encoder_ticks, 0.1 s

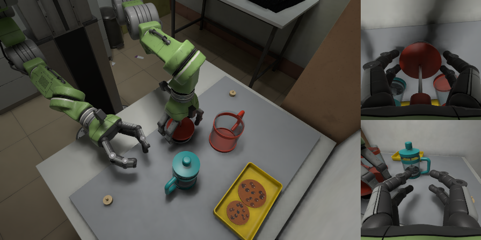R joints 0 -56 76 81 34 -32 72, 579 -150 87, 95 20 -24, 20 -98 0, 36, tips 18 -26 147, 18 26 147, -18 26 147, -18 -26 147. L joints -21 23 67 18 53 -139 -22, 584 10 56, 0 0 -100, 9 100 0, 90, tips 19 53 147, 18 -53 147, -18 -53 147, -18 53 147. Torso joints 677. Base. Camera 825 -265 600, -39 44 -81, 71 70 4
2051,1409,2914,2972,2433,1684,2871,36,18,-26,147,18,26,147,-18,26,147,-18,-26,147,1814,2310,2814,2255,2649,469,1799,90,19,53,147,18,-53,147,-18,-53,147,-18,53,147,677,0,0,2048

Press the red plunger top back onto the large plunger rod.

2051,1412,2914,2969,2433,1684,2871,36,18,-26,147,18,26,147,-18,26,147,-18,-25,147,1815,2304,2799,2267,2637,485,1787,91,19,54,147,18,-53,147,-18,-53,147,-18,53,147,677,0,0,2048
